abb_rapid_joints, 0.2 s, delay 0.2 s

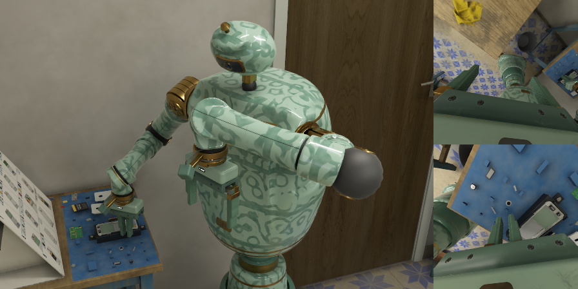R joints -16 47 -7 131 77 -116 45, 256 -330 55, 0 -1 -100, 44 -90 1, 13. L joints 125 47 -91 118 -104 121 -148, 368 184 436, 0 0 -100, 0 -100 0, 110. Torso joints 357. Base. Camera 1017 880 1074, -62 -64 -45, -72 69 -1
T_ROB_R: MoveAbsJ [-16.3,46.8,-6.5,130.8,77.0,-115.8,45.1], vmax, fine, tool0;
T_ROB_R: g_MoveTo 13.0;
T_ROB_L: MoveAbsJ [125.5,46.7,-91.2,118.5,-103.7,121.1,-147.9], vmax, fine, tool0;
T_ROB_L: g_MoveTo 110.0;
Set_torso [356.5];
Set_base [0.0,0.0,0.0];

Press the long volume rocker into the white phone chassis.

T_ROB_R: MoveAbsJ [-14.5,44.2,-12.5,131.2,73.0,-116.2,36.2], vmax, fine, tool0;
T_ROB_L: MoveAbsJ [125.4,46.7,-91.2,118.5,-103.8,121.0,-147.9], vmax, fine, tool0;
Set_base [0.1,0.0,0.0];
